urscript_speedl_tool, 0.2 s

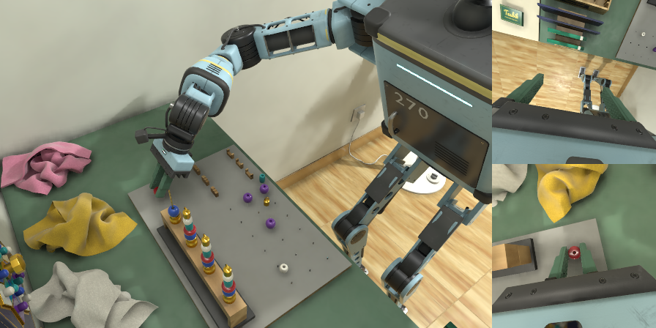R -212 699 600, -43 86 -29, -57 0 82, 23. L 390 391 252, 0 100 0, -57 0 82, 110. Base. Camera 743, 0 72 70, 100 0 0

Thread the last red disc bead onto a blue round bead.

speedl(in_tool([0.069, -0.083, -0.156, 0.00, 0.00, 0.00]), a=5) # right
rq_move(225) # right
speedl(in_tool([0.000, 0.000, 0.000, 0.00, 0.00, 0.00]), a=5) # left
rq_move(0) # left
set_base([0.000, 0.000, 0.00])
